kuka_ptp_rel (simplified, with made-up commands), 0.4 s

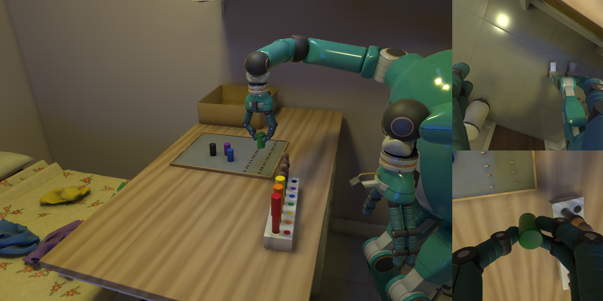R joints 113 54 -77 88 102 -91 -93, 536 -124 955, -4 0 -100, -88 48 4, 15, tips 0 -16 144, 12 16 146, -12 15 146. L joints 112 109 -87 125 -75 83 -51, 375 378 955, 0 0 -100, 0 -100 0, 126, tips 0 75 145, 12 -74 147, -12 -74 147. Torso joints 419. Camera 707 899 1411, -5 -90 -44, -100 8 -4

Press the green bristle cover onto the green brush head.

R: PTP_REL {A1 4.63, A2 -12.44, A3 -0.01, A4 -6.26, A5 1.68, A6 -0.58, A7 7.17}
R: GRIP(0.5)
